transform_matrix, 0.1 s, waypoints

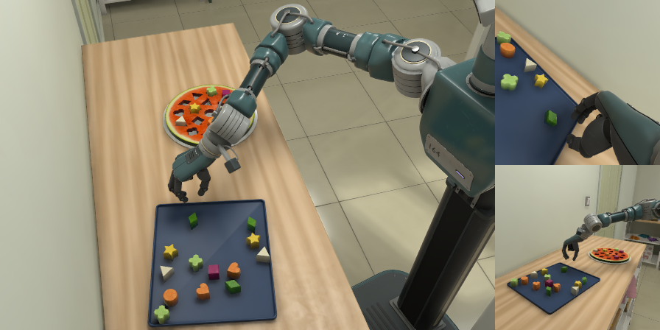R 552 -317 75, 0 0 -100, 98 -22 0, 26, tips 14 26 124, 24 67 125, 6 67 125, -10 40 66, -22 39 59. Base. Camera 803 465 1067, -31 -60 -74, -89 46 0
matrix: 0.219 0.976 -0.001 0.552 0.976 -0.219 0.000 -0.317 0.000 -0.001 -1.000 0.075; gripper: 0.026; thumb: 0.014 0.026 0.124; index: 0.024 0.067 0.125; middle: 0.006 0.067 0.125; ring: -0.010 0.040 0.066; little: -0.022 0.039 0.059
base: 0.000 0.000 0.000

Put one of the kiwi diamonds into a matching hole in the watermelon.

matrix: 0.175 0.984 -0.001 0.570 0.984 -0.175 0.002 -0.277 0.002 -0.001 -1.000 0.063; gripper: 0.025; thumb: 0.015 0.027 0.124; ring: -0.010 0.041 0.065; little: -0.021 0.039 0.060
